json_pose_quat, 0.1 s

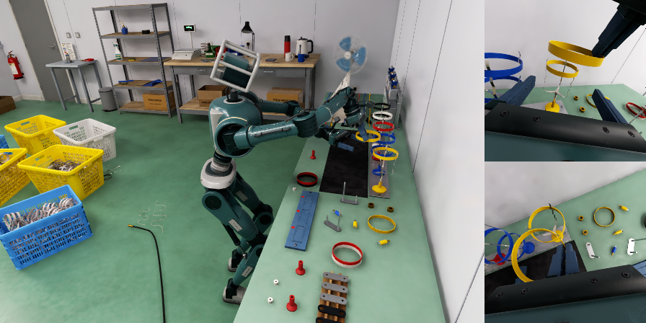R 618 -124 283, 44 -25 -86, -41 -91 5, 4. L 608 -44 211, 77 -63 -9, -63 -77 2, 110. Base. Camera 224 -1456 887, -11 87 -47, 99 9 -6
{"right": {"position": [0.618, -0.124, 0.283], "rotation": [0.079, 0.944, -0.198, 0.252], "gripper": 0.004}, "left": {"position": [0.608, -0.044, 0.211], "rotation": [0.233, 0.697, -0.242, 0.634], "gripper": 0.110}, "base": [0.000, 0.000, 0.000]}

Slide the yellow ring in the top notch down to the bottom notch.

{"right": {"position": [0.623, -0.127, 0.283], "gripper": 0.000}, "left": {"position": [0.612, -0.046, 0.210]}}
